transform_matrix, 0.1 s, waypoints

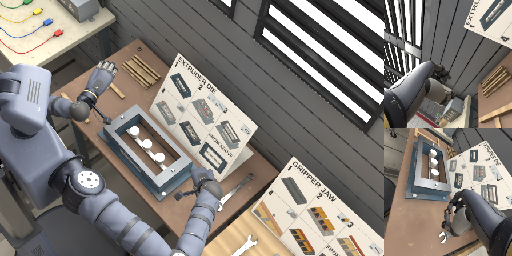R 427 -319 974, 0 -1 -100, 51 86 0, 5, tips 18 32 107, 18 60 108, 6 45 63, -10 43 56, -22 41 51. L 466 219 1054, 58 58 -58, -74 7 -67, 33, tips 15 -23 124, 21 -71 125, 4 -71 125, -12 -71 122, -28 -73 110. Base. Camera -144 -776 2677, 37 33 -87, 74 -67 6
right matrix: -0.859 0.512 0.003 0.427 0.512 0.859 -0.006 -0.319 -0.005 -0.004 -1.000 0.974; gripper: 0.005; thumb: 0.018 0.032 0.107; index: 0.018 0.060 0.108; middle: 0.006 0.045 0.063; ring: -0.010 0.043 0.056; little: -0.022 0.041 0.051
left matrix: 0.347 -0.736 0.581 0.466 -0.815 0.070 0.575 0.219 -0.464 -0.673 -0.576 1.054; gripper: 0.033; thumb: 0.015 -0.023 0.124; index: 0.021 -0.071 0.125; middle: 0.004 -0.071 0.125; ring: -0.012 -0.071 0.122; little: -0.028 -0.073 0.110
base: 0.000 0.000 0.000

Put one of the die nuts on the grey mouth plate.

right matrix: -0.927 0.374 0.003 0.427 0.374 0.927 -0.007 -0.293 -0.005 -0.005 -1.000 0.969; gripper: 0.000; thumb: 0.018 0.036 0.104; index: 0.019 0.053 0.106; little: -0.021 0.041 0.051
left matrix: 0.348 -0.734 0.582 0.466 -0.818 0.065 0.571 0.219 -0.457 -0.676 -0.578 1.054; gripper: 0.034; thumb: 0.015 -0.022 0.124
base: 0.000 0.000 -0.001
